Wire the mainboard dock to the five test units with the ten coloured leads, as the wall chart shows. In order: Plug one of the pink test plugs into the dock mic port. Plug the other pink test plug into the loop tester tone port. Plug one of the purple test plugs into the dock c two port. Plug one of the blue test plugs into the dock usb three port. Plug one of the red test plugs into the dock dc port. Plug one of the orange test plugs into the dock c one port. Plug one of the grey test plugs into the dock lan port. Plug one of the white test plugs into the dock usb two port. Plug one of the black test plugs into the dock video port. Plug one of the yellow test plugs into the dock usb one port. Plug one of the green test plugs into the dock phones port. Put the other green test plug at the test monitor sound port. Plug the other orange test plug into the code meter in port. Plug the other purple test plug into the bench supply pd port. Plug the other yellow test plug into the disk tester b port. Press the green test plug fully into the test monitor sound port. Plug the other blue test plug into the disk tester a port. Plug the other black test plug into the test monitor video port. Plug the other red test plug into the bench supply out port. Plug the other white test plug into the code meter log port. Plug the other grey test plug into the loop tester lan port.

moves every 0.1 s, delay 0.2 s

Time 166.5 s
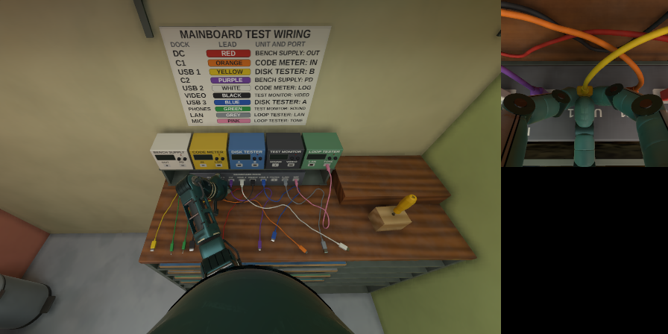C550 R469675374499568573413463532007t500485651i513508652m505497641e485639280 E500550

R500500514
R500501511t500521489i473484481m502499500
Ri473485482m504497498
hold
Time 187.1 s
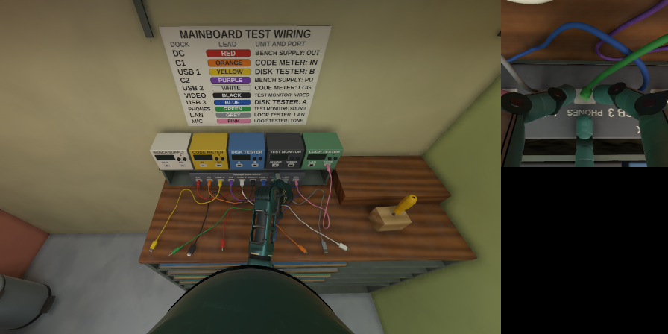C550 R529676373497561579412461527027t500481653i516509652m476514654e507646268 E500550

R500499504501501500500m492504503
R499501503501502500500m494504503
R499502503501502500500m494503502
R499502503m496502502
Rm497501501
Rm499501501
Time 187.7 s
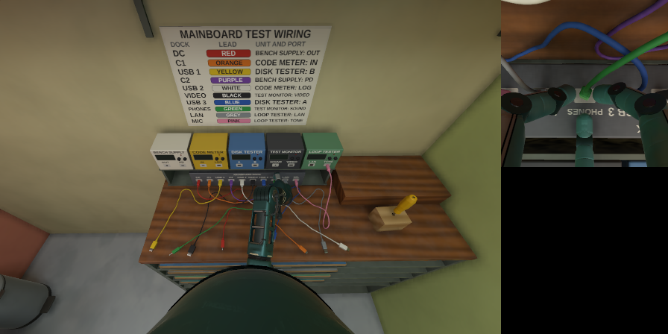C550 R530676373499560580413460528026t500481653i516509652m477513655e507646268 E500550

Rm500500501
Rm501500500
Rm501500500
Rt500504500i497498500m506496499
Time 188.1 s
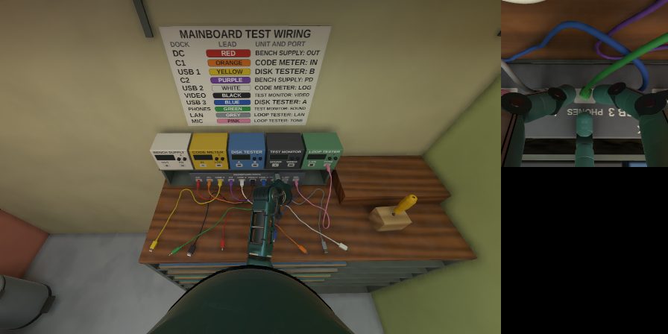C550 R529676373499560580413460528024t500481653i516509652m479512655e507646268 E500550

Rt500505500i496498500m508495498
Rt500505500i496498500m508495498
Ri495497500m507496499
Rt500503498i496498497m505497497
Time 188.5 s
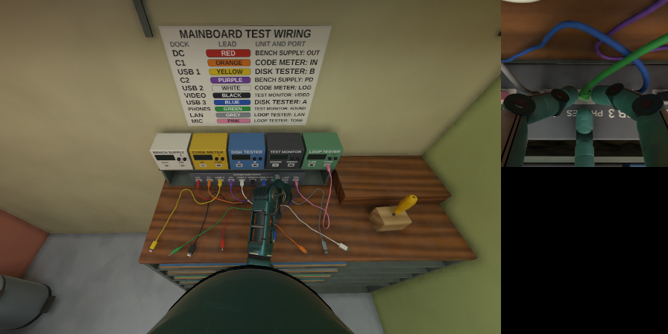C550 R529676374499560580413460528016t500484653i514508653m485508653e507646268 E500550

Rt500507496i491495495m508496495
Rt500510495i488493492m510494493
hold
R500500500i488493493
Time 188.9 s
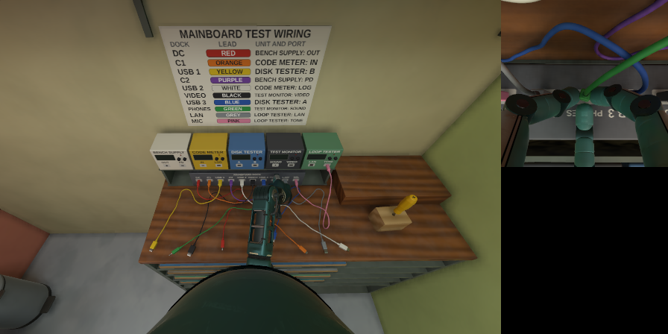C550 R529676374499560580413460528007t500486652i513507652m493504650e507646268 E500550

Rm504498498
hold
hold
R501499502501497500500t500510495i485491491m507497496
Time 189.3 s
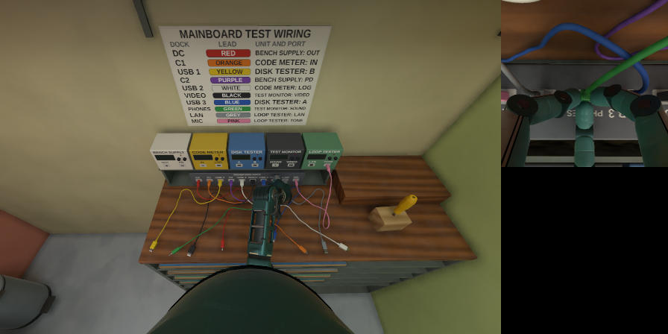C550 R529676374499560580413460528004t500488651i512507652m496502648e507646268 E500550

R501498503501495500500t500517490i476486483m515492489
R501498505501496500500t500522487i471483477m520489484
R501499507
R500500509m518491485
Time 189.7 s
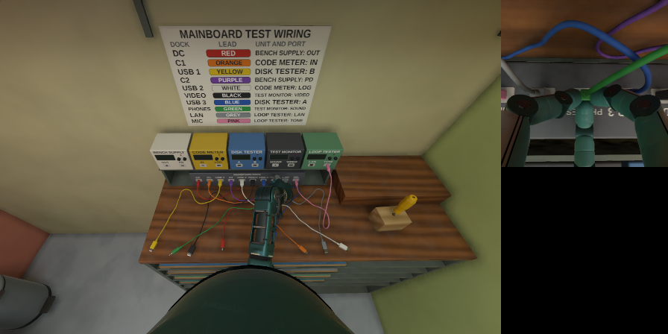C550 R529676374496559580412460525002t500488651i512507652m497502648e507646268 E500550

R500500511i471483477m517491486
Ri471483477m517491486
Ri471483477m516492488
hold
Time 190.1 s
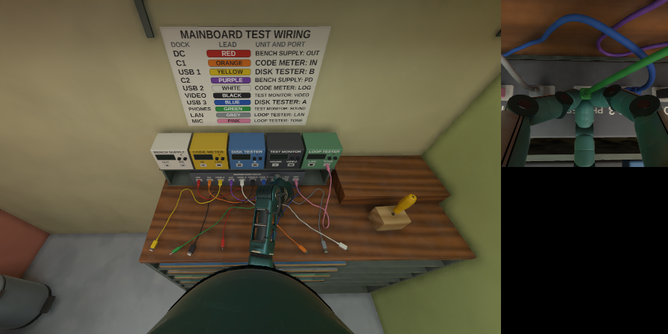C550 R530675376495559580411460524000t500489651i511507651m499500646e508646270 E500550

hold
R500503502t501518489i476485482m511495492
R500504496t501515491i479486485m508497495
R500504495t501513493i481487487m506498496
Rt501512494i483488489m505499497
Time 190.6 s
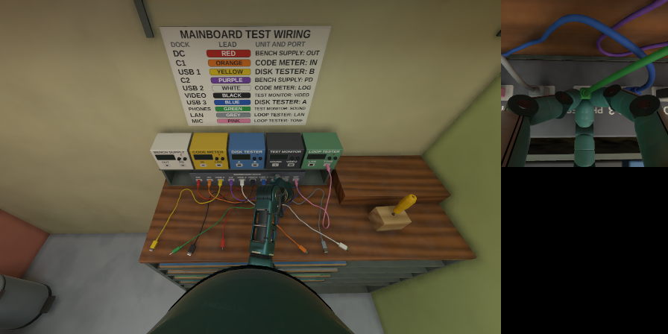C550 R530675375495559581411460523000t500489651i511507651m499500646e508646269 E500550

Rt501511494i484488489m504499498
Rt501511494i485488489m504500498
Rt501510495i485489490m503500499
Rt501510495i486489490m503500499
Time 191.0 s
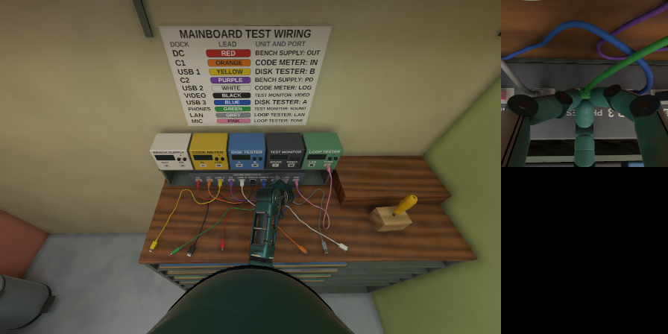C550 R530676374495559581411460523001t500488651i512507652m499501647e507646267 E500550

Rt501513493i482486487m506499497
R500500501t501521487i472481477m515493489
R500500502t501524484i469479472m519491484
R500500504t501524484i469479472m519491485
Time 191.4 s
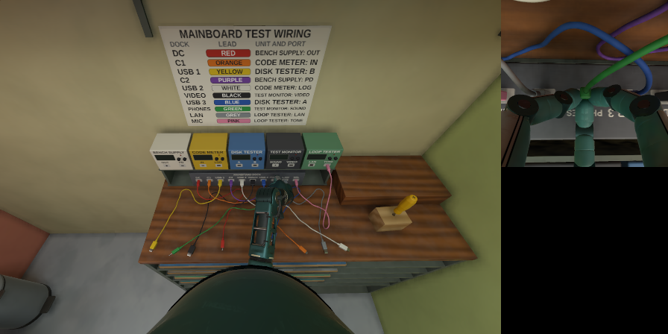C550 R530676373495559581411460523001t500488651i512507652m499501647e507646266 E500550

R500501506t501524484i469479472m518491485
R500501508t501524485i469479472m518492486
R500501509t501524485i469479472m518492486
R500502511t501524484i469478471m517492486
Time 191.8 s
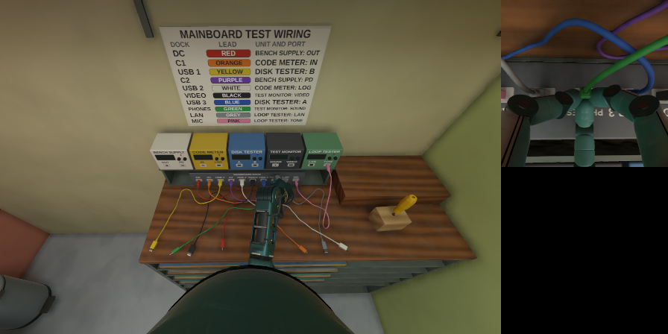C550 R530676375495559581411460523000t500489651i511506651m499500646e508646268 E500550

R500502513t501524484i469478471m517492486
Rt501524484i469478471m517492487
Ri469482475m519489483
hold
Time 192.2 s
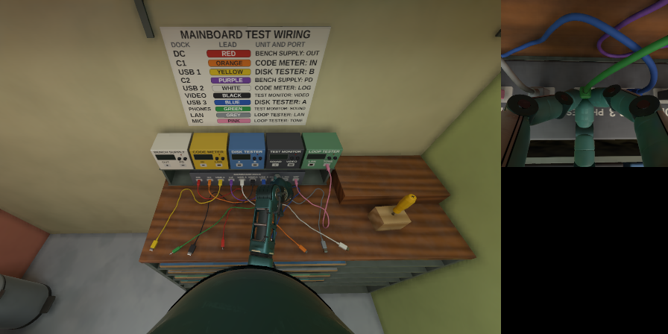C550 R530676377495559580411460524000t500489651i511506651m500500646e508646271 E500550

hold
Rt500519489i475486482m515491487
Rt500507497i491495495m505497496
Rt500499500i500500501m499500500
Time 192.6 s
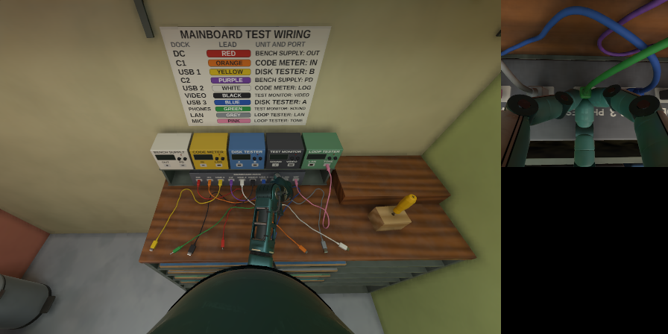C550 R530676377495559580411460524000t500489651i511506651m500500646e508645271 E500550

R500502508t500499500i501500500m499501500
Rt500498500i501501500m498501501
Rt500498500i501501499m498501501
Rm497502501
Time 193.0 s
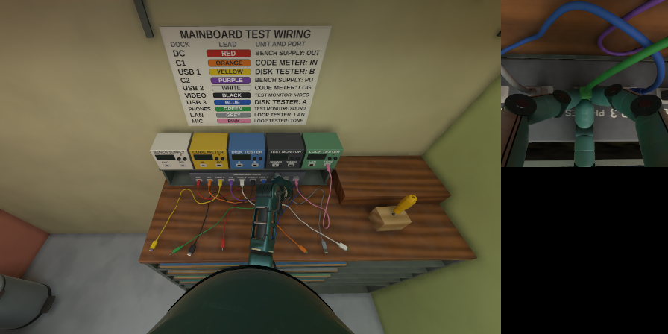C550 R529676378495559581411460523003t500487651i513508652m499501645e508645271 E500550

hold
R500501502m497502501
R500501501t500501499m497502501
R500500500m496502502
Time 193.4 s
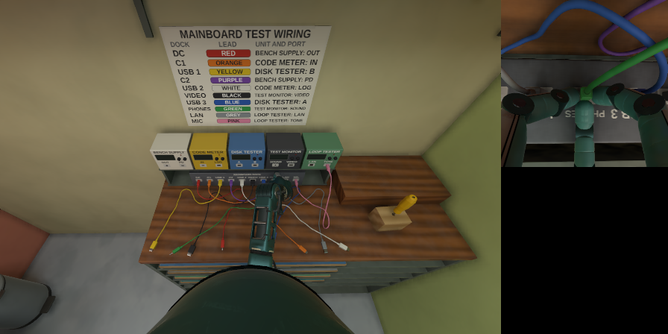C550 R529676378495559581411460523006t500485651i514508651m498501645e508645271 E500550

R500500497
R500500494
R500500491
R500499490m501499500
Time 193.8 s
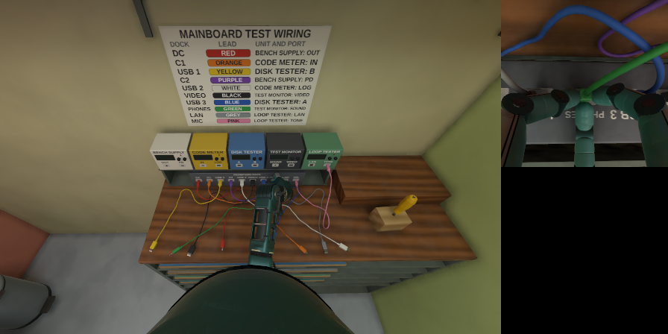C550 R529676377495559581411460523007t500486650i515508651m496502646e508645270 E500550

R500499493
Rm502499499
hold
Ri499500500
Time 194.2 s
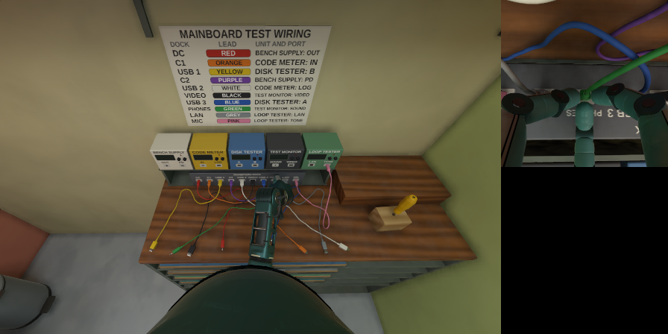C550 R529676373495559581411460523007t500486650i514508651m496503647e507646267 E500550

hold
R500499500499503500500
R500498500499505500500
R499498500499504500500
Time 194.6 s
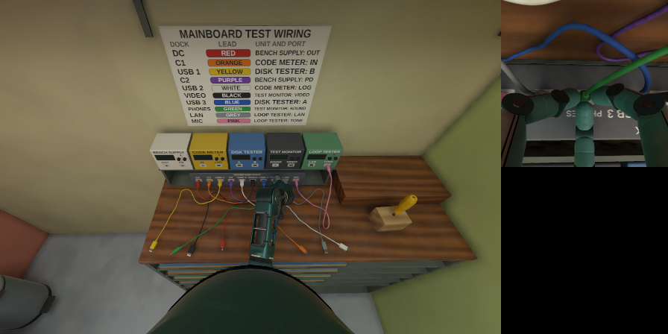C550 R529676373495559581411460524006t500486650i514508651m496502646e507646266 E500550

R500500500499502500500
hold
hold
hold
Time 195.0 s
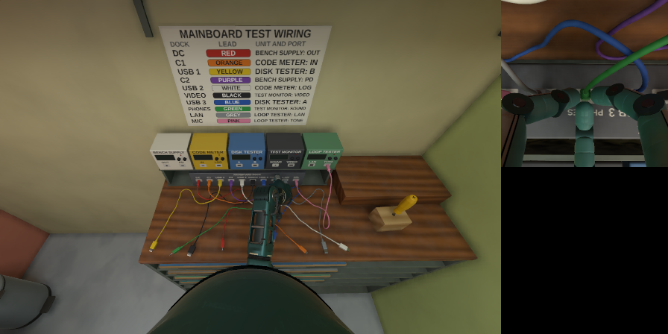C550 R529676373499560580413460529006t500486650i514508652m496502646e507646268 E500550

Rt500500502i502501501m494504506
hold
Rt500501502m495503506
Rt500504501m499501502
Rt500501499i497498499m501499499
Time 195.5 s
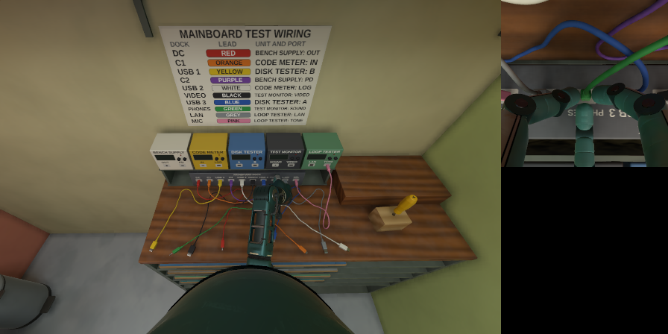C550 R530676373499560580413460529011t500486652i515509652m491505651e507646268 E500550

Rt500505498i492495497m506496497
Rt500507496i488493495m510494494
Rt500504498i494496497m505497497
Rt500504498
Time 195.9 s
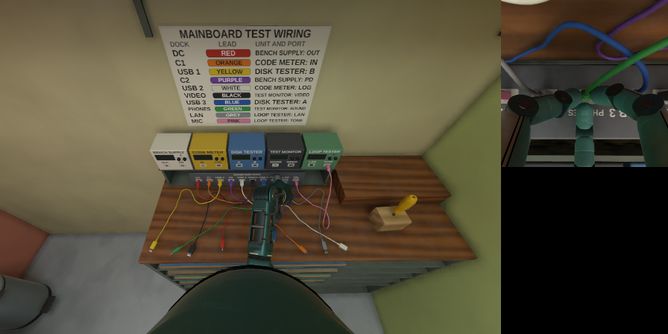C550 R530676373499560580413460529006t500488652i514508652m494504651e507646268 E500550

Rt500505497i493496496
Rt500506497m502499499
hold
Ri493495497
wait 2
R500499502501500500500t500510495i487492492m507495495
R500499504t500516491i480488487m514491490
R500499506501500500500i480487486m514491490
R500500507t500518490i477485484m516490488
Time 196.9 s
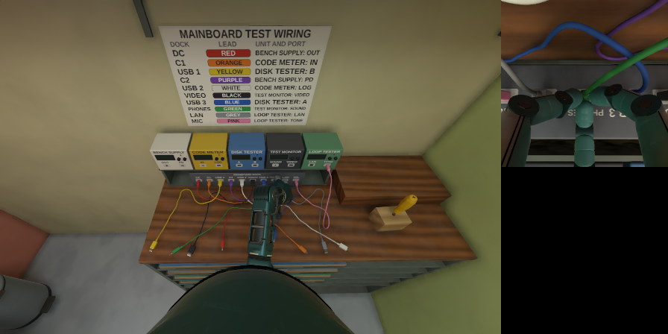C550 R530676373499560580413460529003t500489651i513507652m497502649e507646268 E500550

R500500509t500520488i475484481m517489486
R500501511t500522486i472482478m519488484
Ri472482478m518489485
Ri473482479m518490484
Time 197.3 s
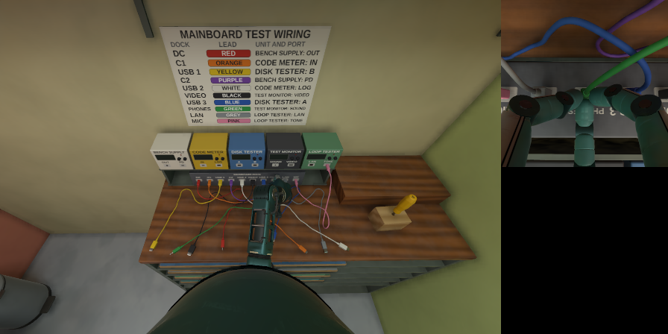C550 R530675375499559580413460528001t500489651i512507651m499501648e507646270 E500550

hold
hold
Ri475486481
Rt500514492i482489487m510494491
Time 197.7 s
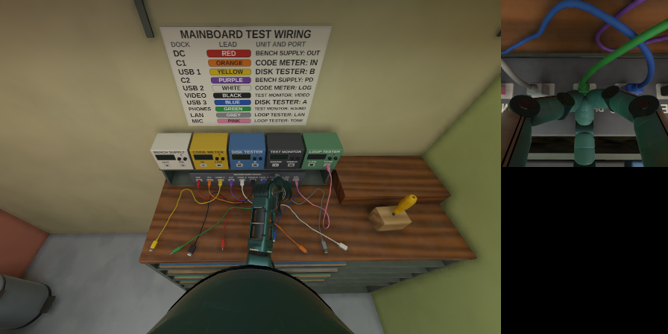C550 R530675377499559581413460528000t500491650i510506650m501499646e507645271 E500550

Rt500502498i495497497m495503501
Rt500493502i505503502m484509506
Rt500492502i506504503m483510507
R500503501t500493502m486508506
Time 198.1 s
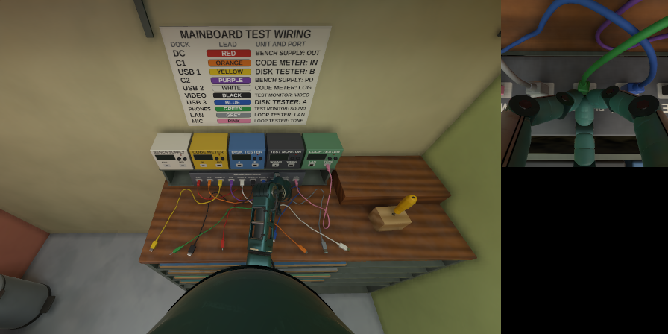C550 R529675377499559581413460528000t500490651i510506650m501500646e507645271 E500550

Rt500495501i505503502m489506504
R500500503t500498500i502501500m490506503
Rm489506504
R500499502t500501500m488507504
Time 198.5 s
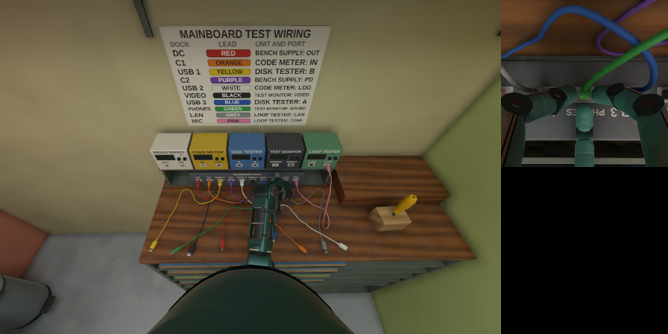C550 R529676376499559580413460528015t500481652i516509653m490505650e507645271 E500550

R500499500m487507504
R500499498m487508504
R500499496m488507504
R500499493m490506504
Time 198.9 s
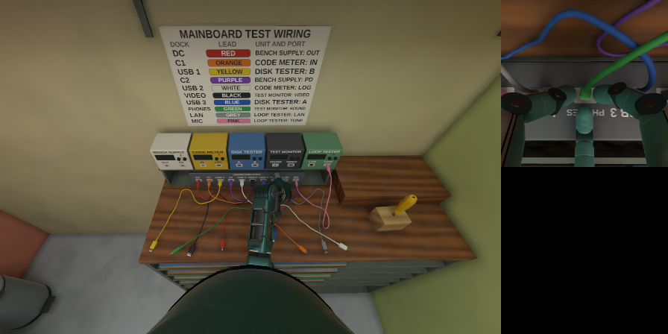C550 R529676375499559581413460528019t500482652i516509652m486508651e507645270 E500550

R500500491
hold
Rm503498499
Rm507496498
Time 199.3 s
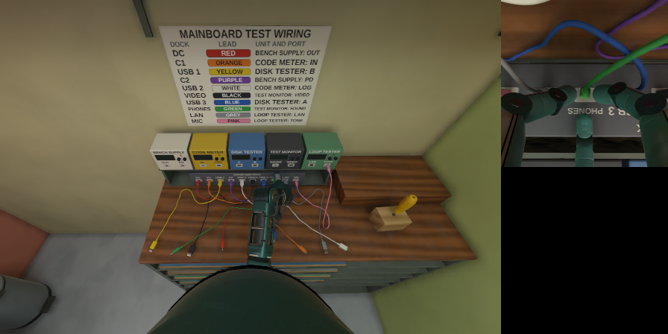C550 R529676372499559581413460528026t500482652i516509652m476514655e507646267 E500550

R500500500m508496497
R499498499
R496491494
R491484489
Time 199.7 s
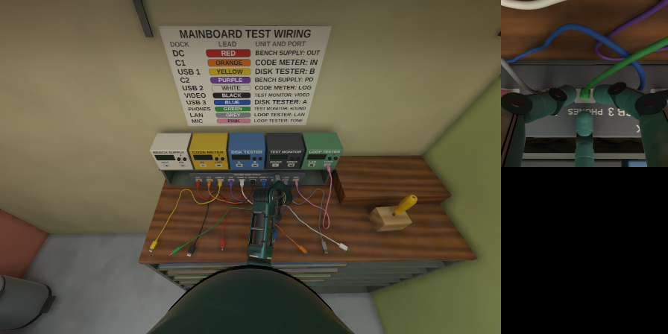C550 R529676372499559580413460528022t500482652i516509652m482510653e507646266 E500550

R483482487
R476484488
R470489490
R468492492
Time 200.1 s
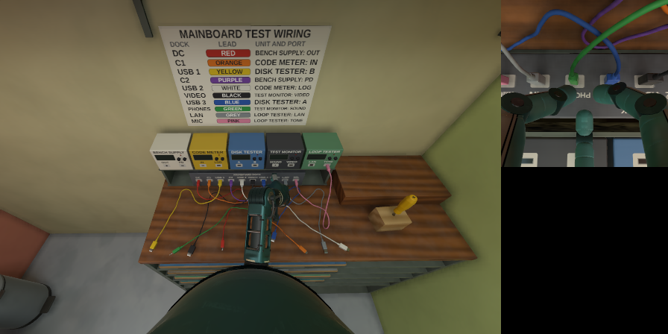C550 R524670368499559580413460528021t500482653i516509652m483510652e506647264 E500550

R469496493
R473498494
R484499497
hold
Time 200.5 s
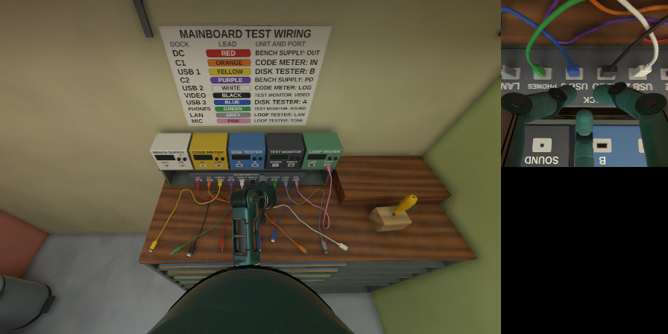C550 R512667364499559580413460529021t500482652i516509652m483510652e503648261 E500550

hold
hold
hold
R494496499499492500500t500499500i501500500m499500500
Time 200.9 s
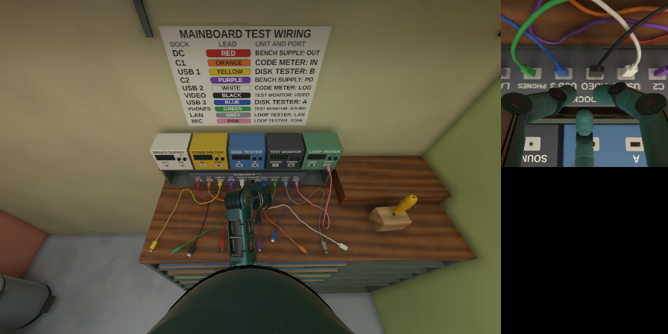C550 R509667364499559580413460528021t500482652i516509652m483510652e502648261 E500550

R487493497498484500500
R478493490496477500500
R470496482494472500500t500499500
R461500474494467501500
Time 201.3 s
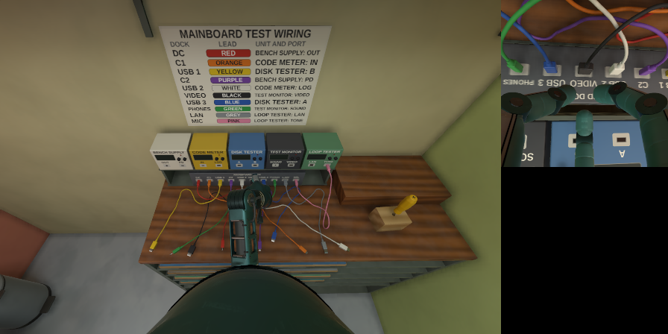C550 R506665363488561578410461516022t500481653i517510652m483510652e502648260 E500550

R455503470494465501500
R453505470494464501500
R453505472495463500500
R453506474497463501500
